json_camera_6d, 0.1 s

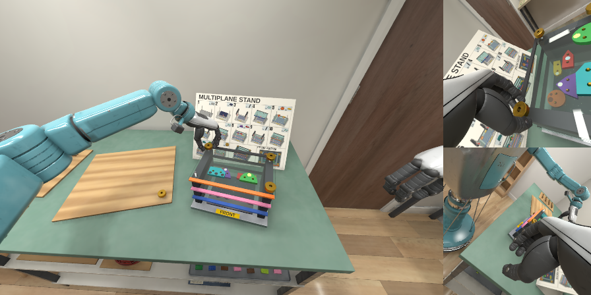R 389 96 318, 0 77 63, -100 -3 3, 26, tips 16 26 125, 24 67 126, 6 68 126. L -47 -6 545, 0 77 64, -87 31 -37, 25, tips 16 -25 125, 25 -66 125, 6 -66 125. Base. Head 4 39. Camera 507, 0 -77 -63
{"right": {"position": [0.389, 0.096, 0.318], "rotation": [-0.041, 0.633, -0.773, -0.999, -0.026, 0.032], "gripper": 0.026, "thumb": [0.016, 0.026, 0.125], "index": [0.024, 0.067, 0.126], "middle": [0.006, 0.068, 0.126]}, "left": {"position": [-0.047, -0.006, 0.545], "rotation": [0.486, 0.558, -0.673, -0.874, 0.312, -0.374], "gripper": 0.025, "thumb": [0.016, -0.025, 0.125], "index": [0.025, -0.066, 0.125], "middle": [0.006, -0.066, 0.125]}, "base": [0.000, 0.000, 0.000], "head": [0.072, 0.688]}

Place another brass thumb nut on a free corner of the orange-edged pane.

{"right": {"position": [0.389, 0.096, 0.318], "rotation": [-0.041, 0.632, -0.773, -0.999, -0.026, 0.032], "gripper": 0.026, "thumb": [0.016, 0.026, 0.125], "index": [0.024, 0.067, 0.126], "middle": [0.006, 0.068, 0.126]}, "left": {"position": [-0.048, -0.005, 0.546], "rotation": [0.486, 0.558, -0.673, -0.874, 0.311, -0.374], "gripper": 0.029, "thumb": [0.016, -0.023, 0.125], "index": [0.025, -0.068, 0.125], "middle": [0.006, -0.069, 0.125]}, "base": [0.000, 0.000, 0.000], "head": [0.073, 0.688]}
